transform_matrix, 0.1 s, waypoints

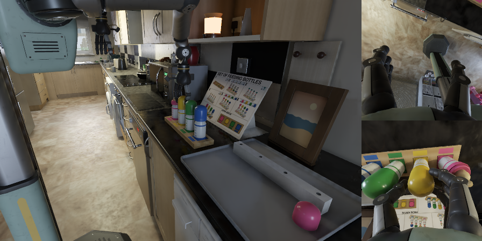R 590 -72 1069, 0 1 -100, 26 97 1, 52, tips 0 -37 145, 23 23 146, 0 33 146, -23 23 147. L 365 320 1299, 0 1 -100, 0 -100 -1, 126, tips 0 76 145, 23 -74 147, 0 -74 147, -23 -74 147. Base. Camera -18 -794 1331, 59 72 -37, 77 -63 0
right matrix: -0.966 0.259 -0.002 0.590 0.259 0.966 0.007 -0.072 0.004 0.007 -1.000 1.069; gripper: 0.052; thumb: 0.000 -0.037 0.145; index: 0.023 0.023 0.146; middle: 0.000 0.033 0.146; ring: -0.023 0.023 0.147
left matrix: 1.000 0.000 0.001 0.365 0.000 -1.000 0.006 0.320 0.001 -0.006 -1.000 1.299; gripper: 0.126; thumb: 0.000 0.076 0.145; index: 0.023 -0.074 0.147; middle: 0.000 -0.074 0.147; ring: -0.023 -0.074 0.147
base: 0.000 0.000 0.000

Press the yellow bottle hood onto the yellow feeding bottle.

right matrix: -0.966 0.260 -0.003 0.589 0.260 0.966 0.008 -0.072 0.005 0.007 -1.000 1.067; gripper: 0.070; thumb: 0.000 -0.046 0.145; index: 0.023 0.041 0.146; middle: 0.000 0.042 0.146; ring: -0.023 0.040 0.146
left matrix: 1.000 0.001 -0.001 0.364 0.001 -1.000 0.001 0.321 -0.001 -0.001 -1.000 1.299
